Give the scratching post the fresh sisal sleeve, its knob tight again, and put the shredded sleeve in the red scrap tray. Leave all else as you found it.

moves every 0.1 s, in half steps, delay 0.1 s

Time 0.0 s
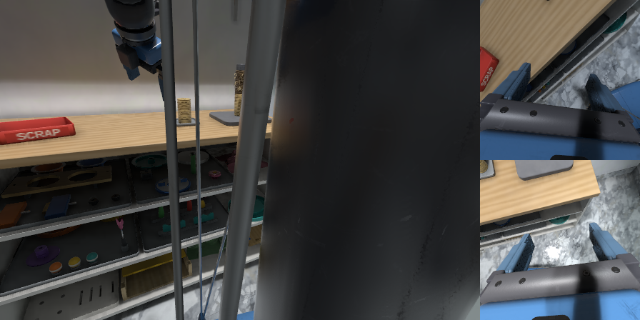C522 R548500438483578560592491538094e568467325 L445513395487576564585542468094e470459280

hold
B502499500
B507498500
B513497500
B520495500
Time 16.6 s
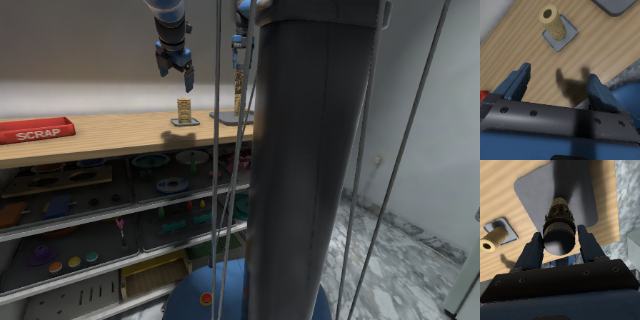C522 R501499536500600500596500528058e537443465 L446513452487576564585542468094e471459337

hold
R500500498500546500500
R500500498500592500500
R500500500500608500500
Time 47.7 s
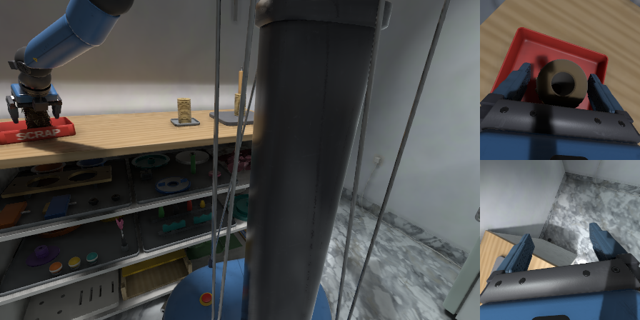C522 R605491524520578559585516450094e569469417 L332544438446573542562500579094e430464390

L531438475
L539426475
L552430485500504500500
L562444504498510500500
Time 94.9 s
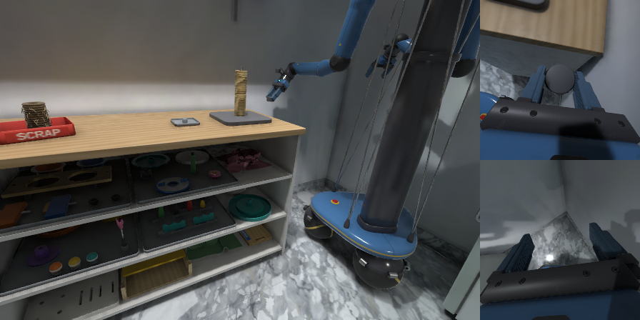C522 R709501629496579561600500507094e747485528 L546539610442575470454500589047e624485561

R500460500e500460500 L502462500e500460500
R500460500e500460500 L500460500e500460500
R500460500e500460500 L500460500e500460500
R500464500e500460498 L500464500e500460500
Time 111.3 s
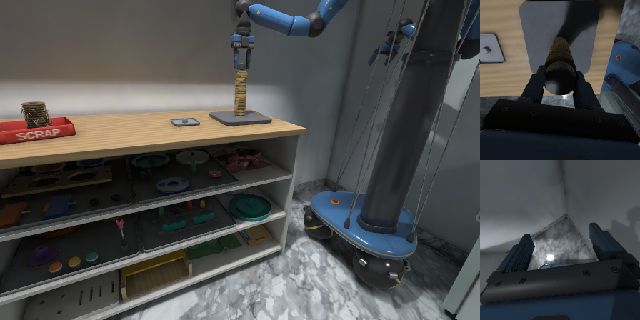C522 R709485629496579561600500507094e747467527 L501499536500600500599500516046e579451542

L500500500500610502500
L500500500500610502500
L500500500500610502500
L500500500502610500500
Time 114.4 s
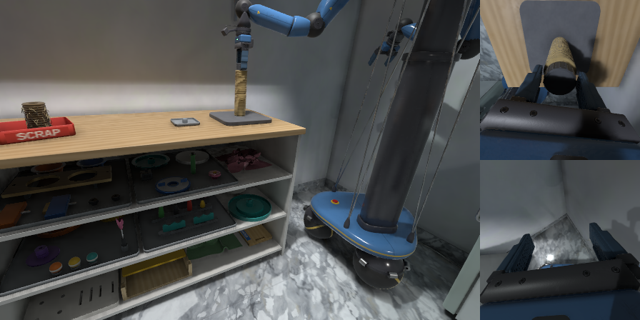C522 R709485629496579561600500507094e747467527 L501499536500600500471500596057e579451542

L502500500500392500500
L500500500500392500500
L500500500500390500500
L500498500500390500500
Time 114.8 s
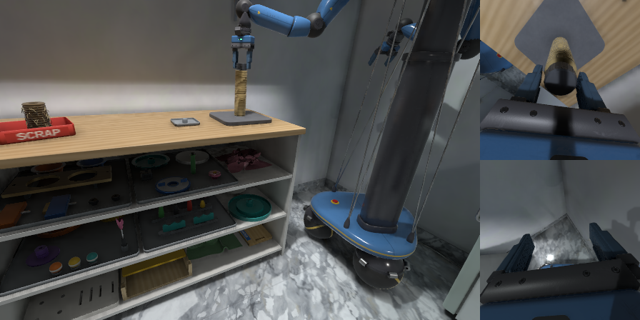C522 R709485629496579561600500507094e747467527 L501499536500600500406500535057e580451542

L500498500500390500500
L500500500500390500500
L500500500500390500500
L500500500502390500500
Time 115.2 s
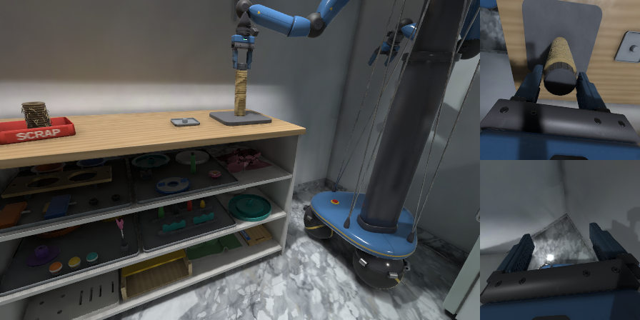C522 R709485629496579561600500507094e747467527 L501499536500600500412500453057e580451542

L500500500502390500500
L500500500500390498500
L500498500500390498500
L500498500500390500500
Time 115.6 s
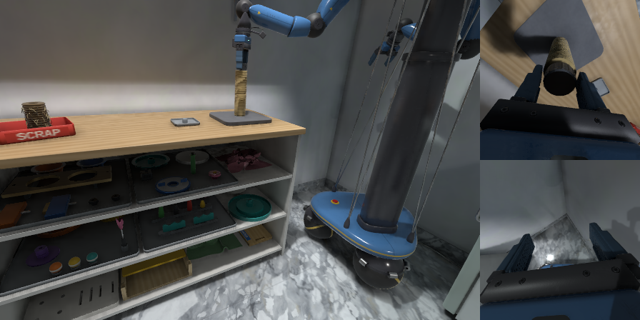C522 R709485629496579561600500507094e747467527 L501500536500600500476500403057e580451542

L500500500500392500500
L500500500500392500500
L500498500500390500500
L502500500500390500500
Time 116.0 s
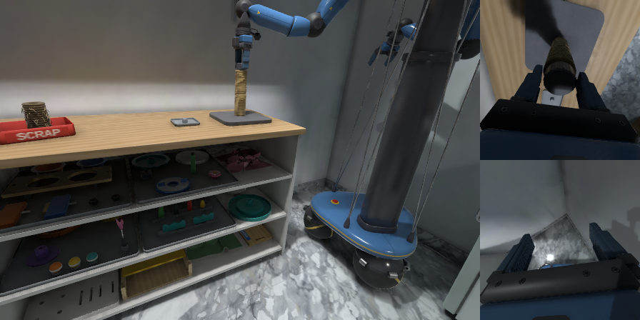C522 R709485629496579561600500507094e747467527 L501499536500600500547500412057e580451542

L500500500500390500500
L500500500500390500500
L500498500500390500500
L500500500502390500500
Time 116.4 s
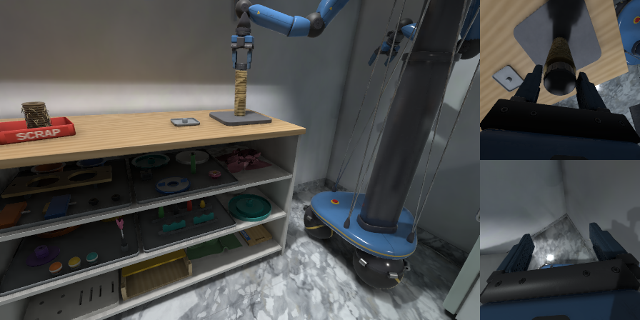C522 R709485629496579561600500507094e747467527 L501499536500600500599500486057e580451542

L500500500500390500500
L500500498500390500500
L500498500500392500500
L502500500500392500500
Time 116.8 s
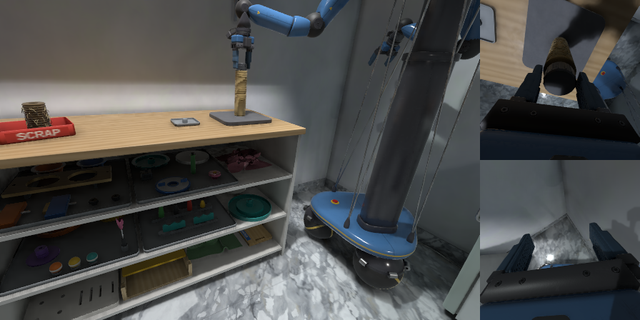C522 R709485629496579561600500507094e747467527 L501499536500600500576500565057e580451542

L500500500500398500478
L500500500500430500500
L500498500500468500500
L500498500500490500500
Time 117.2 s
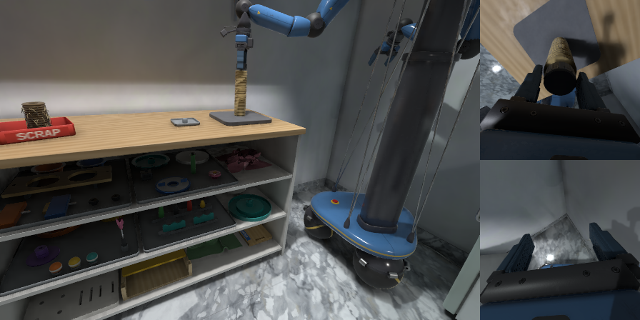C522 R709485629496579561600500507094e747467527 L501500536500600500520500598057e580451542

hold
hold
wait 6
L500498500500546500500
L500498500500592500500
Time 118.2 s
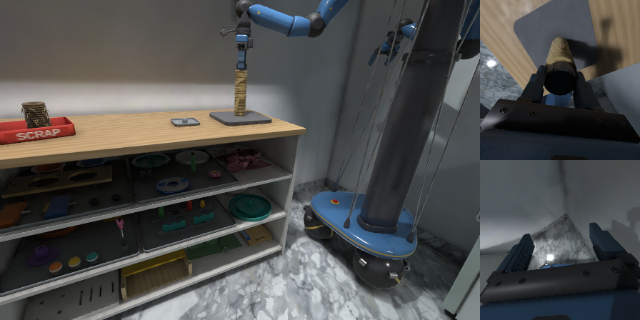C522 R709485629496579561600500507094e747467527 L501499536500600500512500599047e580451542

L500498500500608502500
L500498500500610502500
L500498500500610502500
L500498500500610502500
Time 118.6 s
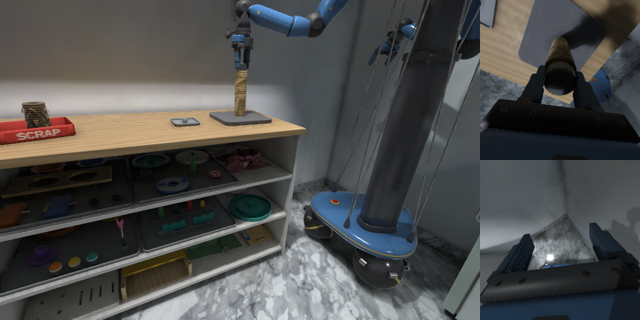C522 R709485629496579561600500507094e747467527 L501500536500600500577500564047e580451542

L500498500500610502500
L500498500500610502500
L500498500500610502500
L500498500500610502500
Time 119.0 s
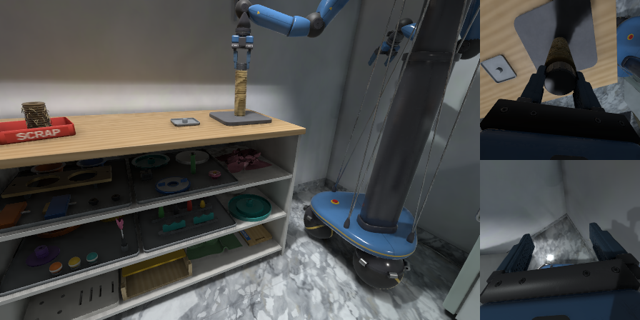C522 R709485629496579561600500507094e747467527 L501500536500600500599500485047e579451542

L500498500500610502500
L500498500500610502500
L500498500502610500500
L500498500502610500500
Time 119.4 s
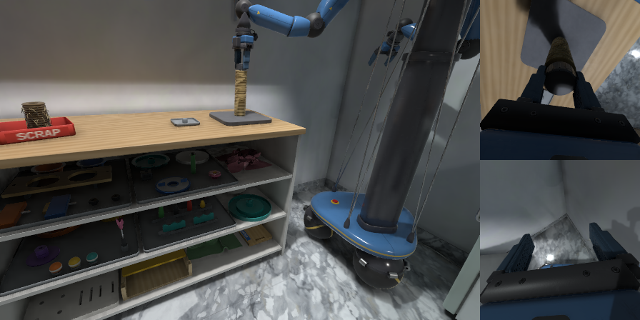C522 R709485629496579561600500507094e747467527 L501500536500600500555500416047e580451542

L500498500502610500500
L500498500502610500500
L502498500502610500500
L502498500500608500500
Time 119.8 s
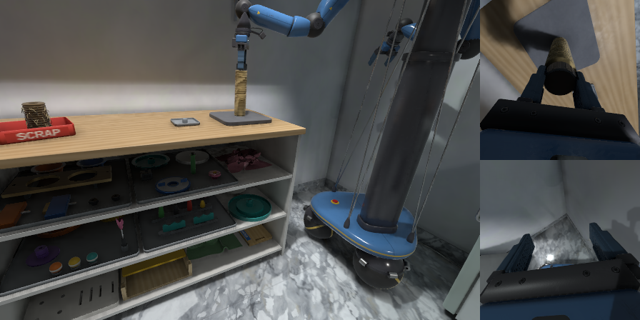C522 R709485629496579561600500507094e747467527 L500500536500600500475500403047e580451542

L500498500500610500500
L500498498500610500500
L500498498500610500500
L500498500500610500500
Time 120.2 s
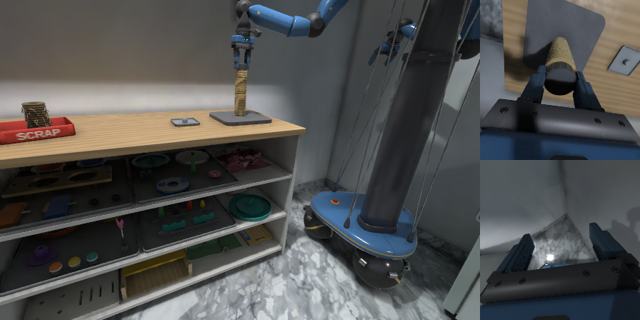C522 R709485629496579561600500507094e747467527 L501500536500600500411500454047e580451542

L500498500500610500500
L500498500500610500500
L500498498500610500500
L500498498500610500500
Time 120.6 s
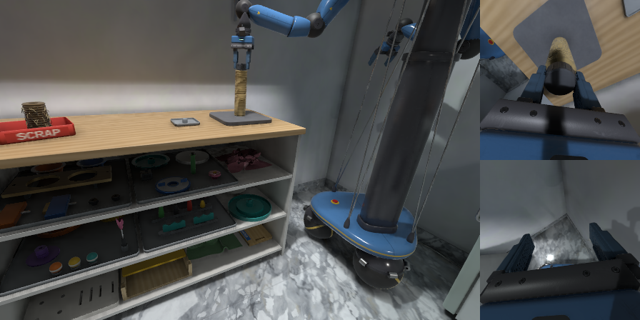C522 R709485629496579561600500507094e747467527 L501500536500600500403500525047e580451542

L500498500500610500500
L500498500500602500511
L500498500500568500500
L500498498500532500500
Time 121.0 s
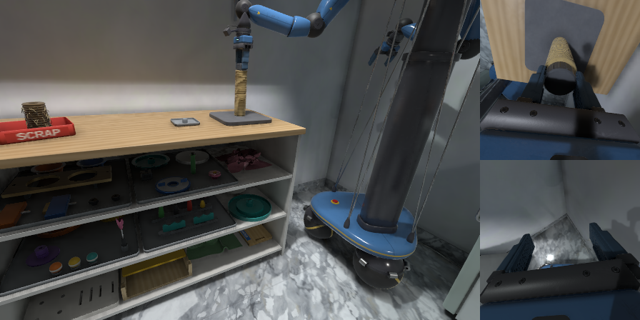C522 R709485629496579561600500507094e747467527 L501500536500600500461500592047e580451542

hold
L502500500500502500500
hold
hold
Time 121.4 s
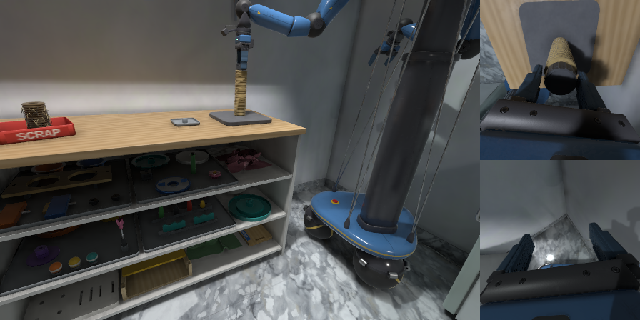C522 R709485629496579561600500507094e747467527 L501500536500600500475500597058e580451542

hold
hold
L500498500500454500500
L500498500500406500500
L500500500500390500500
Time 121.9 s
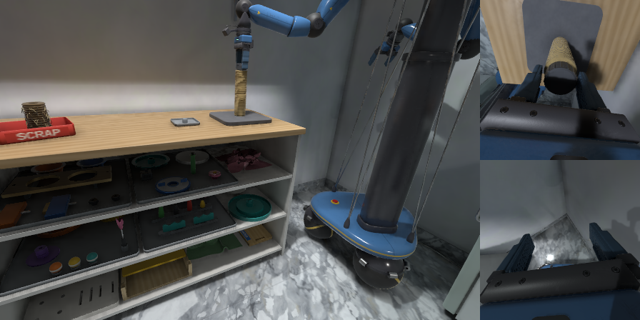C522 R709485629496579561600500507094e747467527 L501500536500600500462500593058e580451542

L500500500500390500500
L500500500500390500500
L500500500500392500500
L500500500500392500500
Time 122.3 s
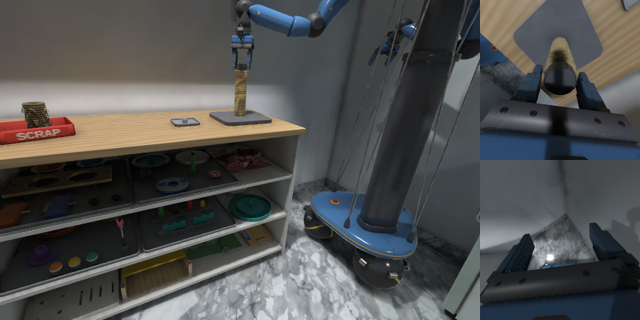C522 R709485629496579561600500507094e747467527 L501500536500600500406500533058e580451542

L500498500500390500500
L500498500500390500500
L500500500502390500500
L500500500502390500500
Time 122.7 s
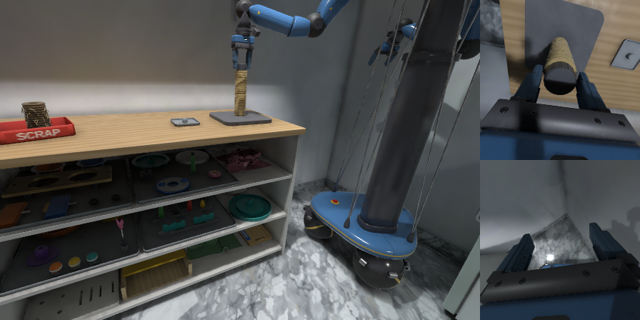C522 R709485629496579561600500507094e747467527 L501500536500600500412500453058e580451542

L500500498500390498500
L500498500500390498500
L500498500500390500500
L500500500500390500500
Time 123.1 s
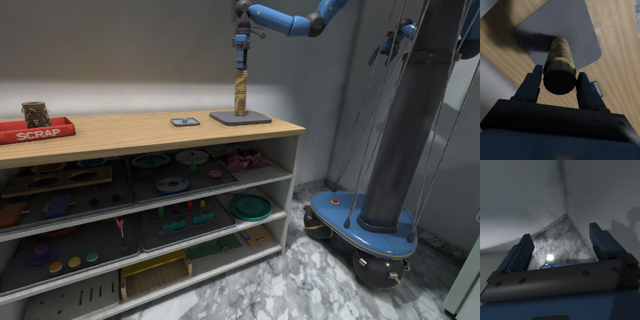C522 R709485629496579561600500507094e747467527 L501500536500600500476500403058e579451542

L500500500500390500500
L500500500500392500500
L502500500500392500500
L502500500502390500500
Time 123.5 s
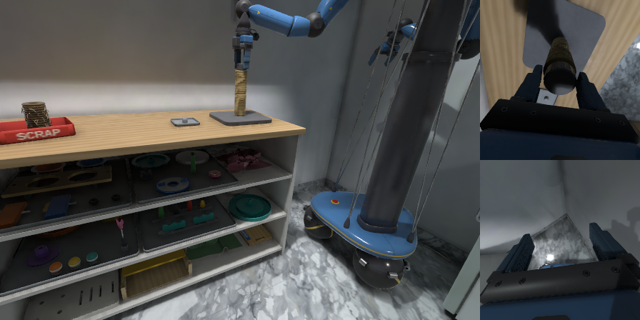C522 R709485629496579561600500507094e747467527 L500500536500600500564500423058e579451542

L500498500502390500500
L500498498500390500500
L500500500500390500500
L500500500500390500500
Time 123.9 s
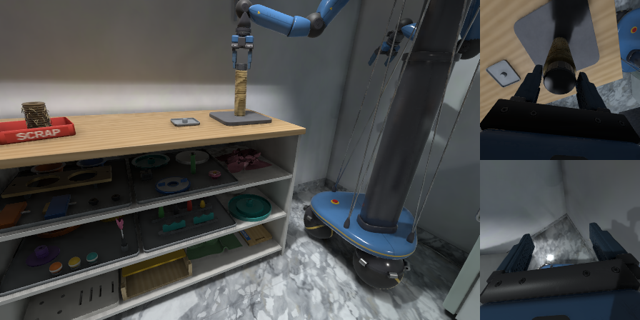C522 R709485629496579561600500507094e747467527 L501499536500600500599500487058e580451542

L500500500500390500500
L500498500500392500500
L500498500500390500500
L500500500500390500500
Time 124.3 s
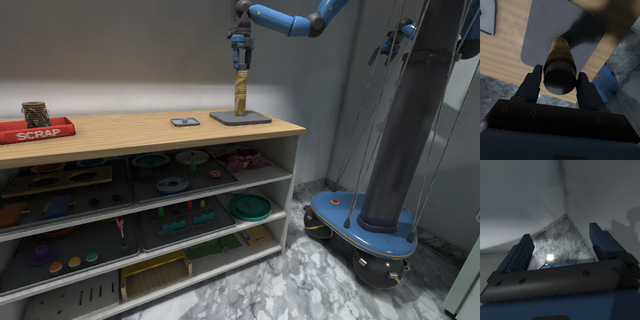C522 R709485629496579561600500507094e747467527 L501500536500600500577500564058e580451542

L500500500500398500478
L500500500500430500500
L500498500500468500500
L500498500500490500500
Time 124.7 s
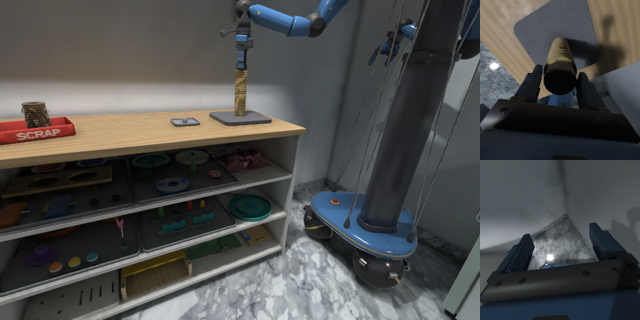C522 R709485629496579561600500507094e747467527 L501500536500600500516500599058e580451542

hold
hold
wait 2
L500500500500546500500
L500500500500592500500
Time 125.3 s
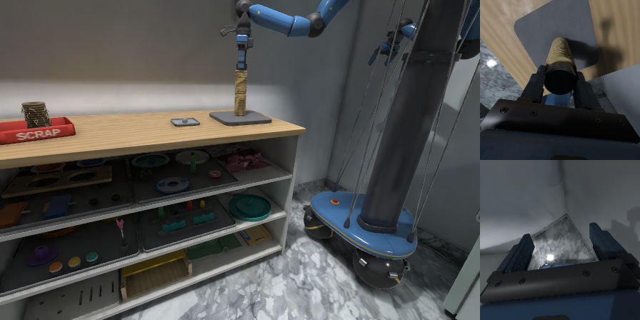C522 R709485629496579561600500507094e747467527 L501499536500600500511500599047e580451542

L500500500500608500500
L500500500500610500500
L500500500500610500500
L500500500500610500500
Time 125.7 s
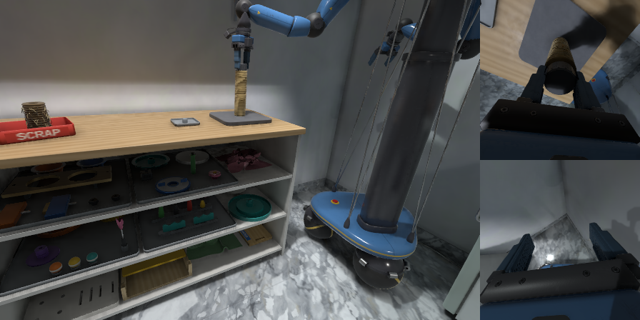C522 R709485629496579561600500507094e747467527 L501500536500600500577500564047e580451542

L500500500500610500500
L500500500500610500500
L500500500500610500500
L500500500500610500500
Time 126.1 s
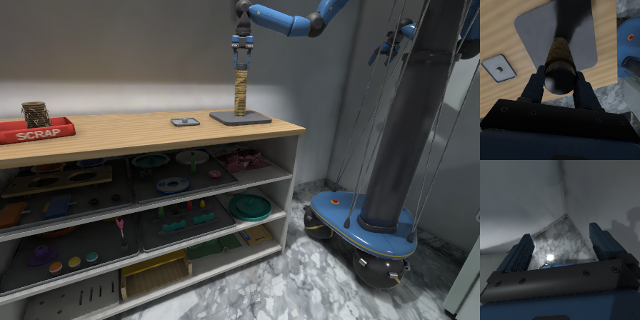C522 R709485629496579561600500507094e747467527 L501500536500600500599500486047e580451542

L500500500500610500500
L500500500500610502500
L500500500500610502500
L500500500500610500500
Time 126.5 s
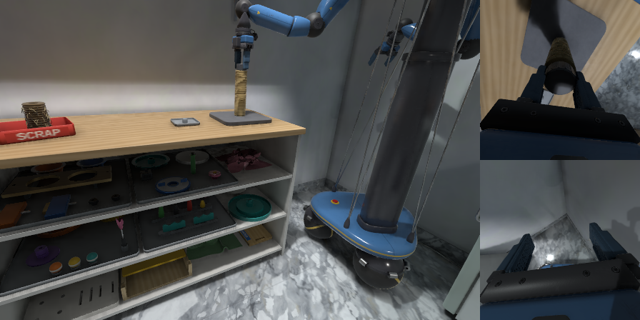C522 R709485629496579561600500507094e747467527 L501500536500600500555500417047e579451542

L500500500500610500500
L500500500500610500500
L500500500500610500500
L500500500500610500500
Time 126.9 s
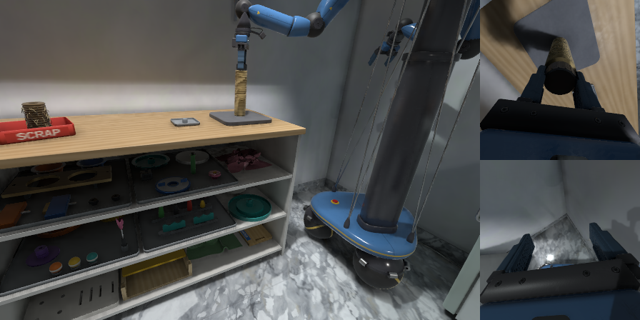C522 R709485629496579561600500507094e747467527 L501500536500600500475500403047e579451542

L500500500500608500500
L500500500500610500500
L500500500500610500500
L500500500500610500500
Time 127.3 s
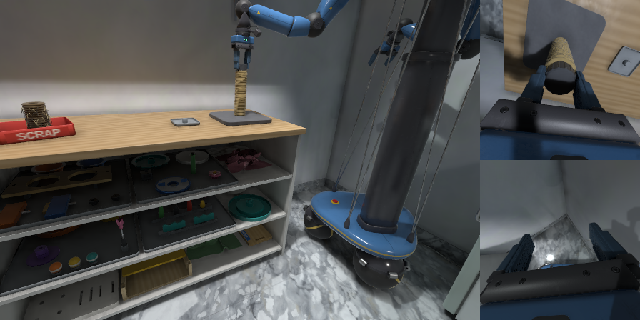C522 R709485629496579561600500507094e747467527 L501500536500600500417500444047e579451542

L500500500500610500500
L500500500500610500500
L500500498500610500500
L500500500500610500500
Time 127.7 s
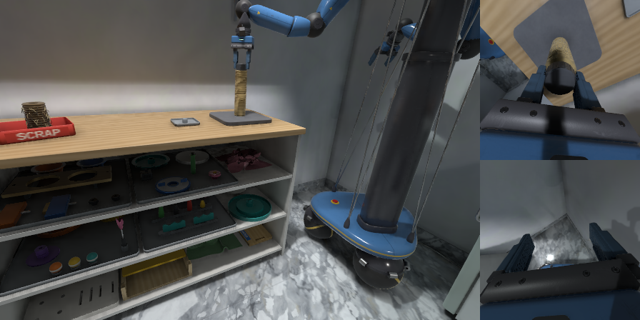C522 R709485629496579561600500507094e747467527 L501500536500600500406500535047e580451542

L500500500500610500500
L500500500500602500511
L500500500500568500500
L500500500500532500500
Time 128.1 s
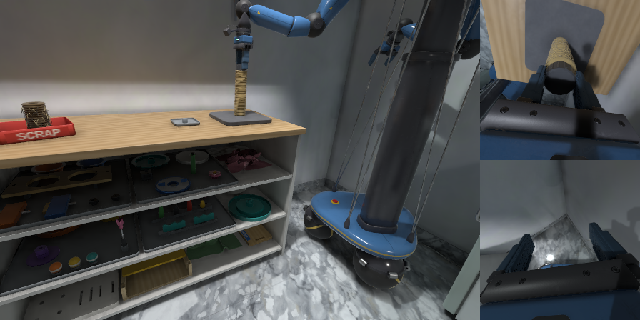C522 R709485629496579561600500507094e747467527 L501500536500600500461500592047e580451542

L500500500500512500500
hold
hold
hold
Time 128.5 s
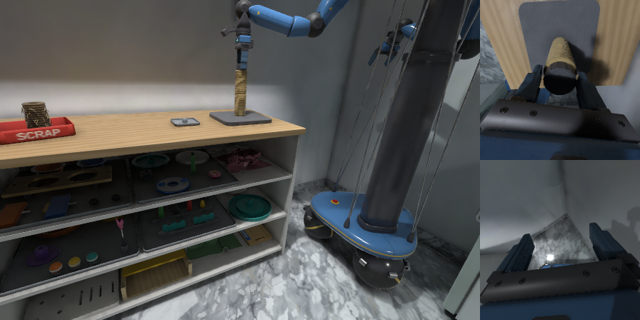C522 R709485629496579561600500507094e747467527 L501500536500600500475500597058e580451542

hold
L500500500500454500500
L500500500500406500500
L500498500500390500500
L500498498500390500500
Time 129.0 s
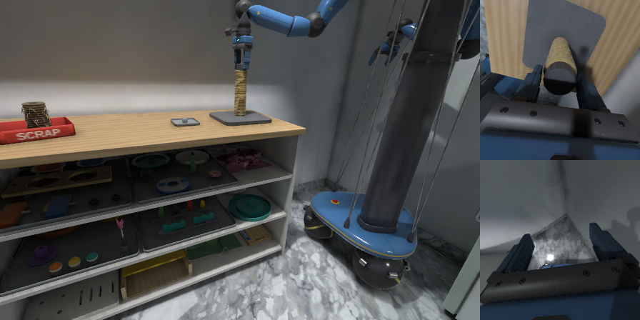C522 R709485629496579561600500507094e747467527 L501500536500600500444500583058e580451542

L500500498500392500500
L500500500500392500500
L502500500500390500500
L502500500500390500500
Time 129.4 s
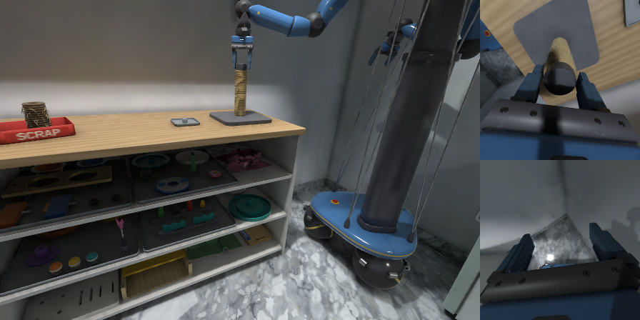C522 R709485629496579561600500507094e747467527 L501500536500600500401500514058e580451542

L500500500500390500500
L500498500500390500500
L500498500502392500500
L500500500502392500500
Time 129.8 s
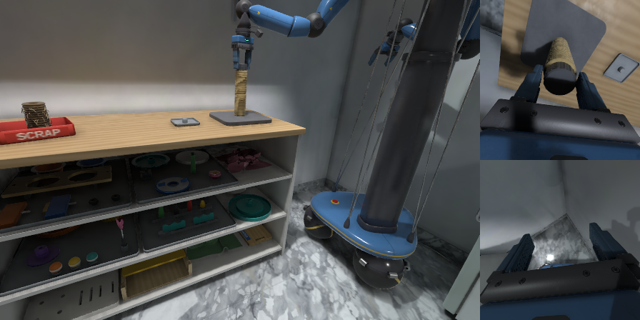C522 R709485629496579561600500507094e747467527 L501500536500600500431500428058e580451542

L500500500500390500500
L500500500500390500500
L500498500500390500500
L500498500500390500500
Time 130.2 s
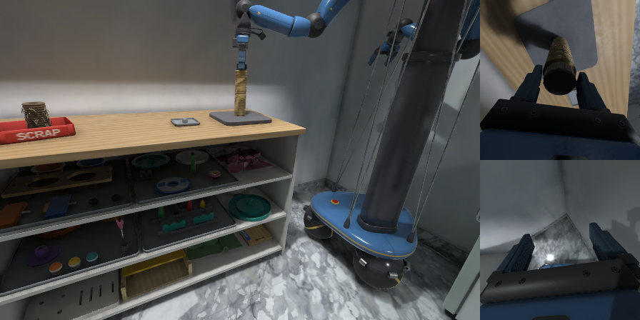C522 R709485629496579561600500507094e747467527 L501500536499600500507500400058e580451542

L500500500500392500500
L500500500502392500500
L500498500502390500500
L500500500500390500500
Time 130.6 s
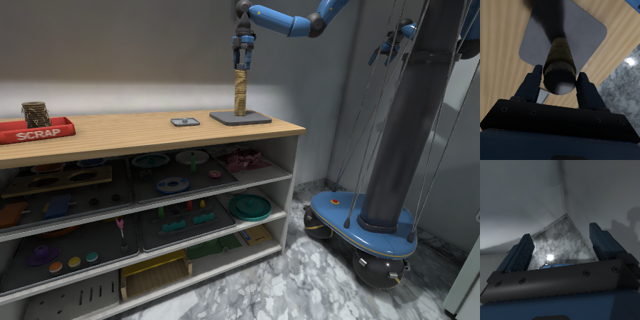C522 R709485629496579561600500507094e747467527 L501500536500600500571500430058e580451542

L500500500500390500500
L500500500502390500500
L500498500502390500500
L500500500500392498500
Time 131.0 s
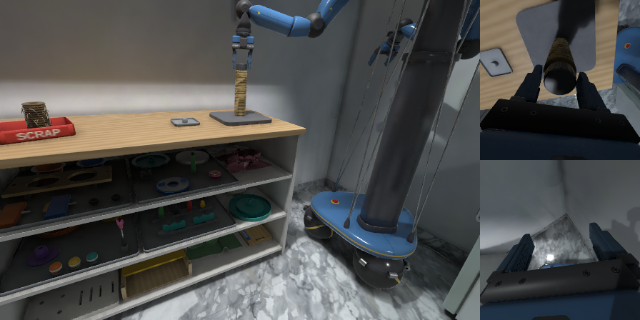C522 R709485629496579561600500507094e747467527 L501500536499600500598500517058e580451542

L500500500500392498500
L500500500500398500478
L502500500500434500500
L502500500500472500500
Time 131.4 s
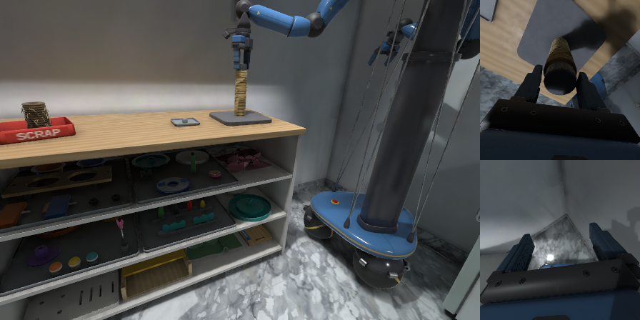C522 R709485629496579561600500507094e747467527 L500500536500600500559500581058e580451542

hold
hold
L500498500
hold
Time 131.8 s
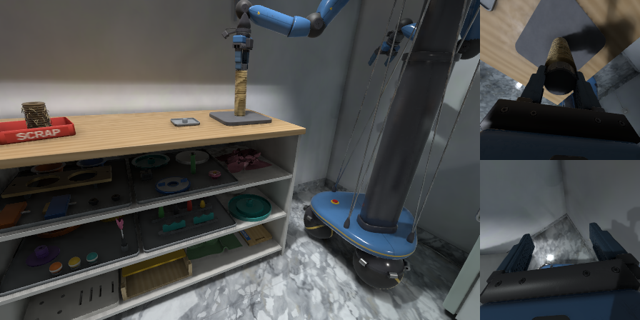C522 R709485629496579561600500507094e747467527 L501500536500600500554500584047e580451542

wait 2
L500498500500546500500
L500498500500592500500
L500498500500606500500
L500498500500608500500
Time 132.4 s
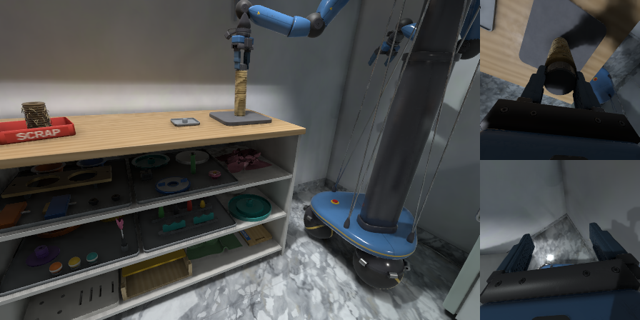C522 R709485629496579561600500507094e747467527 L501500536500600500579500561047e580451542

L500498500500608502500
L500498500500608502500
L500498500500608502500
L500498500500608502500
